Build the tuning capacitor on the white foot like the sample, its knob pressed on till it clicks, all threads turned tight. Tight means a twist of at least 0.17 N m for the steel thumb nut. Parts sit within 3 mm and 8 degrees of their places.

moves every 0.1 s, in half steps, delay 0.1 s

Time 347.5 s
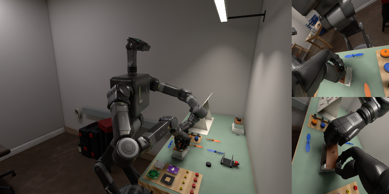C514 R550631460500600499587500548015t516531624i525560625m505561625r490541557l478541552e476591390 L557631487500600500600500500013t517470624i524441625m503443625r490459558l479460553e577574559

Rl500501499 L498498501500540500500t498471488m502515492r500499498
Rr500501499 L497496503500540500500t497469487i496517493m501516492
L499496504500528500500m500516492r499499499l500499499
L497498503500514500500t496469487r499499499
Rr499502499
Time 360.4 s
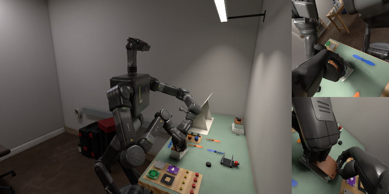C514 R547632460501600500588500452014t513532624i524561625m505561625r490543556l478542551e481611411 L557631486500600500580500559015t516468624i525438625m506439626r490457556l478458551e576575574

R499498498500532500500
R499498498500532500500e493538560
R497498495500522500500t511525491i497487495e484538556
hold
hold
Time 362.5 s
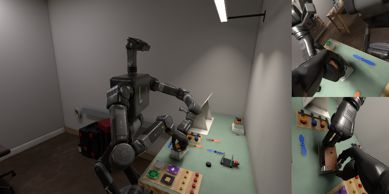C514 R547632459500600500596500528026t514526624i524567625m506567625r490541562l479539557e471600396 L557631486500600500580500559015t515468624i525438625m506438626r490457556l478458551e576575574

Rt501505500i500496500m500496500r500499504l500500503 Lt501485495i498508497m500508497
R496498505 L497498503500502500500t500499500i500501500m500501500
Rm500496500 L495498503500504500500t500501500i500499500m500499500
Rt500499500i499501500m500496500 L493500502500506500500t500501500i500498500m500498500
R499498504m500499500 L493502502500508500500t500501500i500498500m500498500
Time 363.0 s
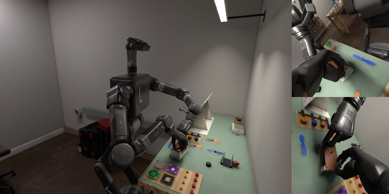C514 R547632459500600500596500528020t514529624i524564625m506563625r490540566l478539560e471600396 L557631486500600500582500558019t515471625i525436625m506437626r490457556l478458551e576575573

Rt501510498i499496499m500497499r500500499l500500499 L493502502500510500500t500502500i500497500m500498500
Rt502519495i499491498m500494497r500500497l501500497 L496502501500510500500t500504499i499497500m500496499r500502504l500501503
Rt502513497i500494499m500496498 L498500501500508500500r500501504
Rt502514496i499494499m500494498r500500497 Lr500502507l501502506
Rt502516495i499493498m499493497r500500497l501500497 L499498502t501500500m500499500r500500504l501501503
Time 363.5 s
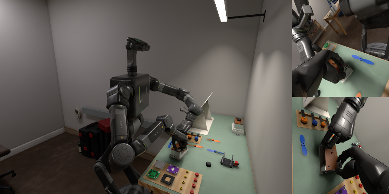C514 R547632459500600500596500528017t515531624i524563625m506562625r490540563l479539557e471600396 L556632486500600500585500552028t515475624i524433625m506432625r490459560l478459554e576575572

Rt502518494i498492497m499492496 Lt500499500m500501500r500500504
Rt502520494i499490497m500491496r500500497 Lm500501500r500500502l500500502
Rt503522492i498489496m500490496r500500497l500500498 Lr500500502
Rl500500498 Lr500500502
Rt503525490i498488496m499489495r500501498l500501498 Ll501500501
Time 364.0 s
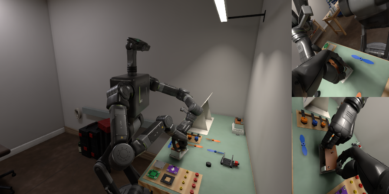C514 R547632460500600500596500528015t514531624i524562625m505561624r491540558l479540553e471600396 L556631486500600500585500552026t515474624i524433625m506433625r490459565l478460558e576575572

Lr500501501
Rt503526490m500488495r499501499l500501499 L499498504
Rt504526490r499501499l500501499 Ll500501501
hold
Ri497488496r500501499l500501499
hold
Lt500499500i500502500m500502500
Rr500502499 L502498501t500497500i500504500m500504500
L502498501500502500500m500504500
Lt500497500i500504500m500505500
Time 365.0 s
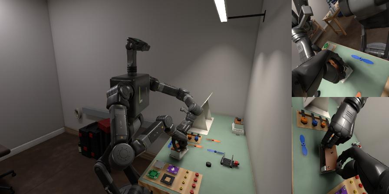C514 R547632460500600500596500528015t514531624i523562625m506561625r490543556l478542551e471600396 L556631486500600501586500552021t515472624i524436625m506436625r490460566l478461559e576575572

Lt500500501i500504500m500505500
Lt500502500i500504500m500499500
L500500500500504500500i499505500
L499500502500514500500t500498500i499501500m500502499
L499500502500524500500t501488498i499504498m500507498r500500499l501500499
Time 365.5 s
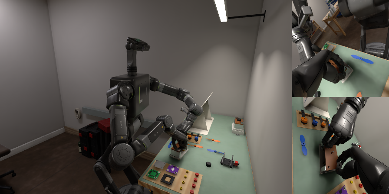C514 R547632460501600500596500528015t514531624i523562625m506561625r490543556l478542551e471600396 L556631486500600501587500549020t515473624i524440626m506436625r490460566l478461559e576575571

L501498502498532499500t501483496i499507497m500510497r500500497l501500497e506492473
L499498502500536500500t501486496m500507497
L499498502500538500500t500484495i498508497m499508497r500500497l501500497
L499498502500538500500t499482494i498510497m499509496r500500497l501499497
L499498502500538500500t498479493i498511496m499509496
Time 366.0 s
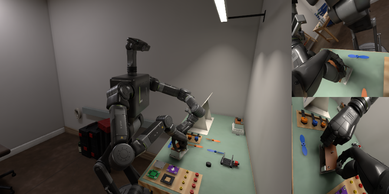C514 R547632460500600500596500528015t514531624i523562625m506561625r490543556l478542551e471600396 L556632486500600500598500519016t519470624i524439625m506440625r490460561l479461555e577574563

L499498502500536500500t497477492i498513496m500510496r500500497l500500498
L499498502500524500500t497475491i498514495m500511495r500499497l500500498
hold
Li498513495r500499498l500499498
Lr500499498
